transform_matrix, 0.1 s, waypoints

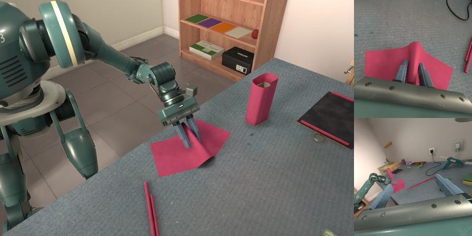R 420 -39 223, 45 89 -7, 88 -46 -10, 110. L 391 445 33, 67 10 -74, 14 -99 0, 28. Camera 829 185 567, -68 33 -66, 46 89 -3
right matrix: 0.124 0.882 0.454 0.420 0.014 -0.459 0.888 -0.039 0.992 -0.103 -0.069 0.223; gripper: 0.110
left matrix: 0.732 0.143 0.666 0.391 0.104 -0.990 0.098 0.445 0.674 -0.003 -0.739 0.033; gripper: 0.028

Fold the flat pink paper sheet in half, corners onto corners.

right matrix: 0.124 0.882 0.454 0.420 0.014 -0.459 0.888 -0.039 0.992 -0.103 -0.070 0.223
left matrix: 0.728 0.145 0.670 0.391 0.103 -0.989 0.102 0.445 0.678 -0.005 -0.735 0.039; gripper: 0.018
